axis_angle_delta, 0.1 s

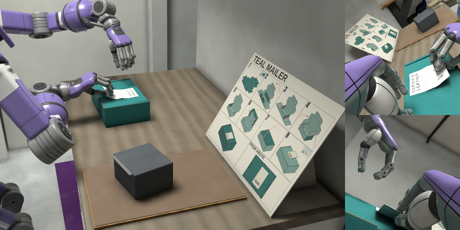R 468 -79 91, 82 -4 -58, 56 -17 81, 0, tips 15 42 124, 21 53 125, 4 55 125, -13 51 121. L 554 2 147, 2 -11 -99, -15 98 -11, 26, tips 15 -26 124, 21 -68 125, 4 -68 125, -12 -68 121. Base. Camera 30 -1315 633, 44 78 -44, 87 -49 0

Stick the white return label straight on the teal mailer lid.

right position: 0.0 0.0 0.0; thumb: 0.0 0.9 -0.3; index: -0.1 -0.7 -0.3; middle: 0.0 -0.2 -0.1; ring: 0.0 -0.2 -0.1
left position: -0.5 -4.5 -1.1; rotation: 0.89 0.14 -0.43 2.8; gripper: 2.7; thumb: 0.0 0.0 0.1; index: 0.0 0.0 0.0; middle: 0.0 0.0 0.0
base: 0.0 0.0 0.0
